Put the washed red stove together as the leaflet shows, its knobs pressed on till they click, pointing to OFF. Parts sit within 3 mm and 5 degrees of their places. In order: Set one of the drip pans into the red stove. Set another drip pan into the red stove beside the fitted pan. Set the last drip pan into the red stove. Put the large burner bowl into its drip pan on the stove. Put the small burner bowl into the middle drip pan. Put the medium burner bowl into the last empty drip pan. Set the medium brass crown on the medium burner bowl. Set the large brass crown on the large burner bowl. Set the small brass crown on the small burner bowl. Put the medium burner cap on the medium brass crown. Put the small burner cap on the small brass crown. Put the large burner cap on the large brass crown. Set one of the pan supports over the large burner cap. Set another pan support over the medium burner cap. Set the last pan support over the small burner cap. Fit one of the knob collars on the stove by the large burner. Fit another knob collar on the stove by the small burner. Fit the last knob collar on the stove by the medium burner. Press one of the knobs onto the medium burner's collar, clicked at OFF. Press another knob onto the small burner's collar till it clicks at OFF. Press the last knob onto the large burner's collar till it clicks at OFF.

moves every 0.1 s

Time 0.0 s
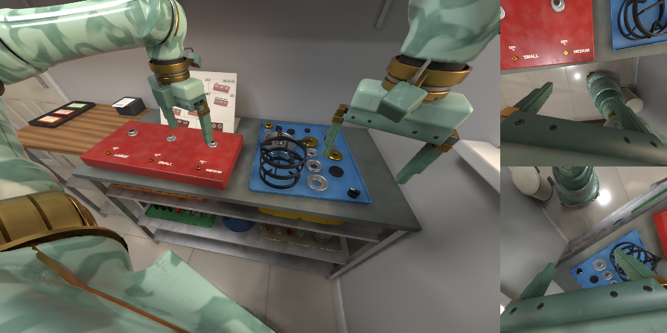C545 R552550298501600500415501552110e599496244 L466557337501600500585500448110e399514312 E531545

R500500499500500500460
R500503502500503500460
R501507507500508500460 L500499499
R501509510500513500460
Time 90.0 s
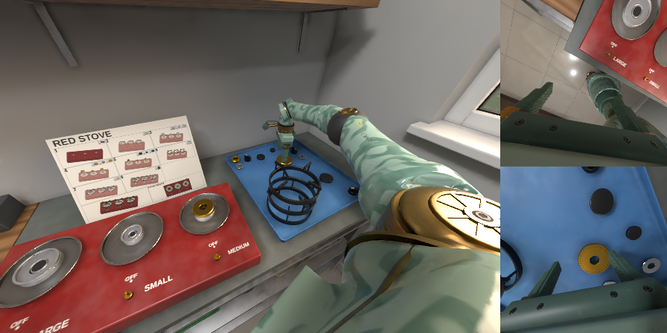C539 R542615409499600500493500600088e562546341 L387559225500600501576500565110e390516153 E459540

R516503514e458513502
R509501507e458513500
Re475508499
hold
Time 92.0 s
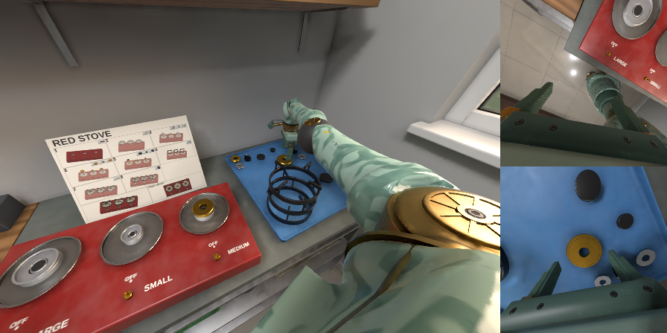C539 R547616413500600500494500600088e545551341 L387560224500600501576500565110e390516153 E459540

Re492504500 L500501500
L500502499
R501499500e498502501 L500502499
Re499501501 L500502500
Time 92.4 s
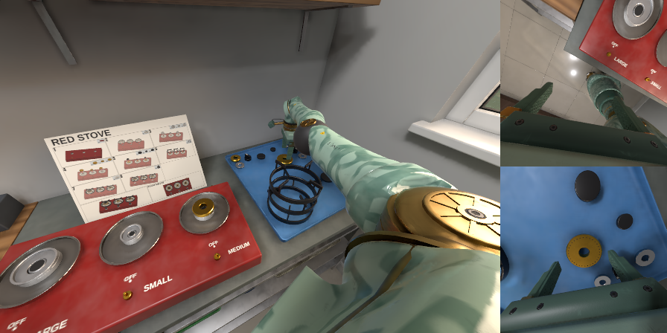C539 R547615413500600500494500600088e543552341 L387560224500600501576500565110e390517153 E459540

Re498501502
R500500500 L501501500
R500500500
Re502501501
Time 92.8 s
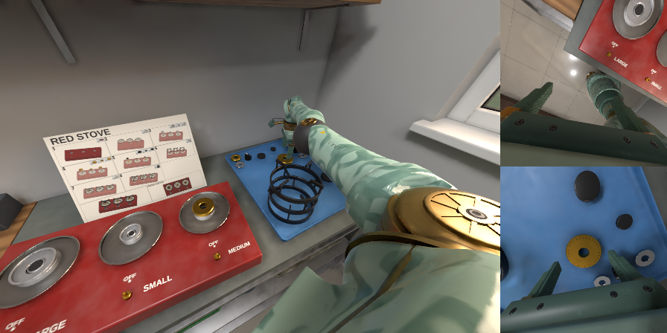C539 R547614413500600500494500600088e543551341 L388559224500600501576500565110e390516152 E459540

L500500499
hold
hold
hold
hold
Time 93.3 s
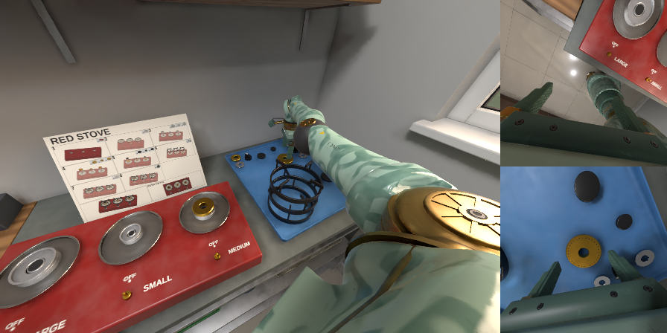C539 R547614413500600500494500600088e543551341 L388559224500600501576500565110e390517152 E459540

R499499501
R496498502500500499500
R494496502e513492502
R491496500e515490502
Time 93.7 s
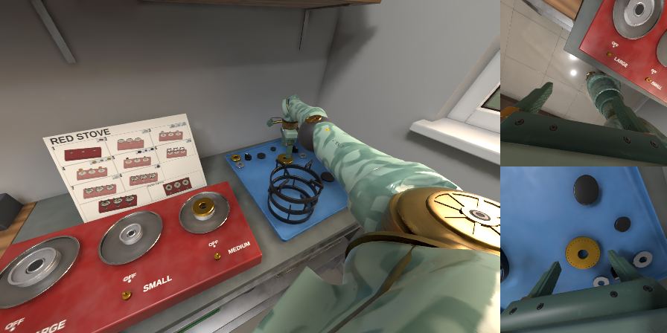C539 R546613413501600500494500600088e547549341 L388559224500600501576500565110e390517152 E459540

R490497498e521488502
R489497495501500499500e526487502
R489498491e527486500
R488498488500500501500
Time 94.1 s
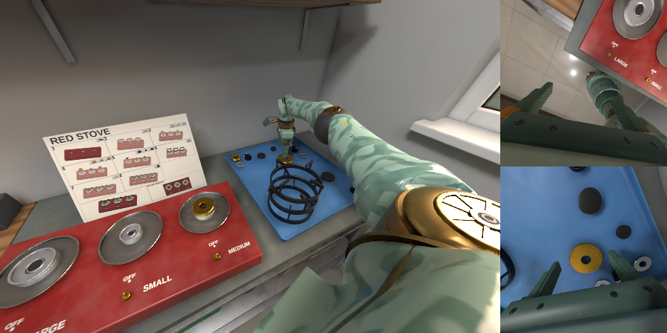C540 R541612411502600501494499600088e557543341 L388559224500600501576500565110e390517152 E459540

R488500485
R490500485
R493500486500500501500
R495500489
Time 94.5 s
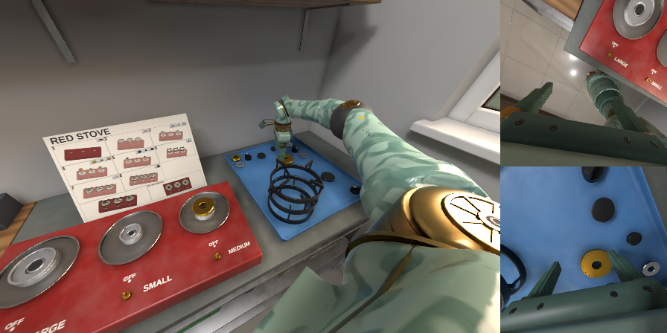C539 R537612405501600500494500600088e565540340 L388559224500600501576500565110e390517152 E459540

R497500494
hold
hold
hold
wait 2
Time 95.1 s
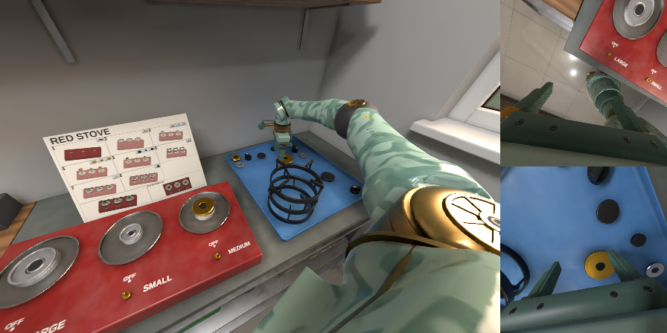C539 R536612404500600500494500600088e567540340 L388559224500600501576500565110e390517152 E459540

hold
R501499500
hold
R501499499500500501500
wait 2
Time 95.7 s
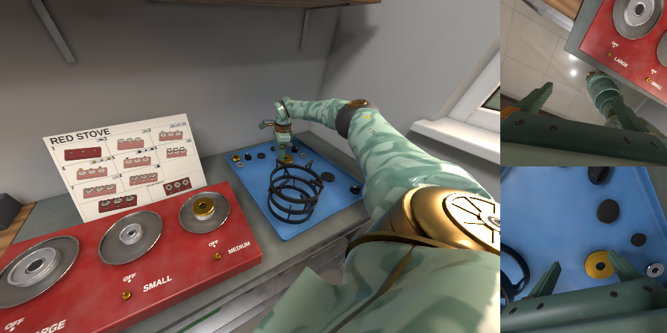C539 R536612404499600500494500600088e567540340 L388559224500600501576500565110e390517152 E459540

B500496500
B499486500
B499475500
B498468500
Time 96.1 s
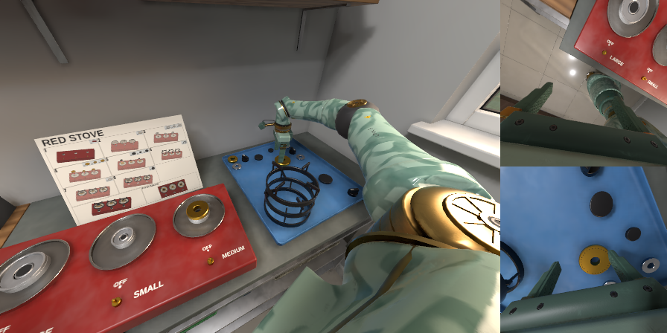C539 R537612404500600500494500600088e566540339 L388559224500600501576499565110e389517152 E459540

B498470500
B499480500
R498498498
hold
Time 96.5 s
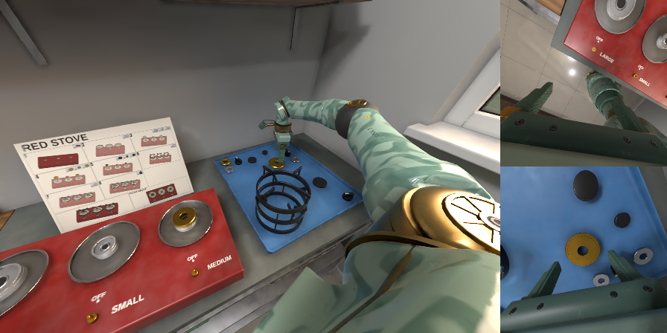C540 R536613404499600500494500600088e567540340 L388559224500600501576500565110e390516152 E459540

hold
hold
hold
hold
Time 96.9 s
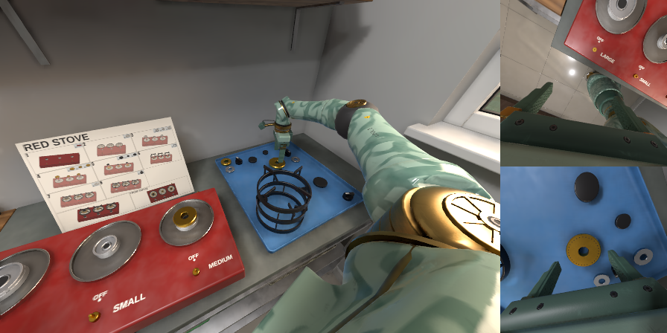C540 R536612404499600500494500600088e567540340 L388559224500600501576500565110e390517152 E459540

hold
hold
hold
R500502500
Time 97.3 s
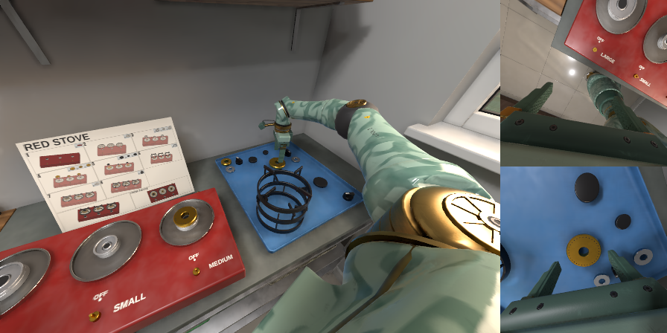C540 R536612404499600500494500600088e567540340 L388559224500600501576500565110e390517152 E459540

R500503499
R500502499
R500501499
hold
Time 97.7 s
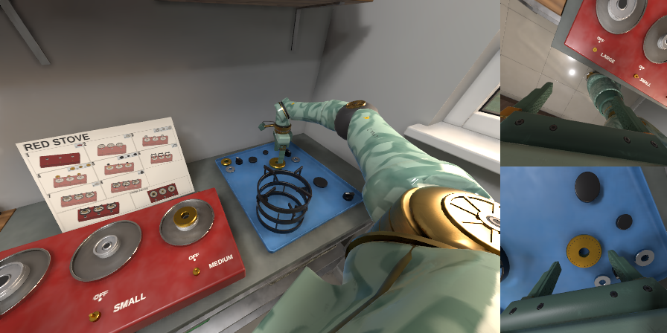C539 R536614404499600500494500600088e567540340 L388559224500600501576500565110e390517152 E459540

hold
R501507500
R501515500500500499500
R501520501
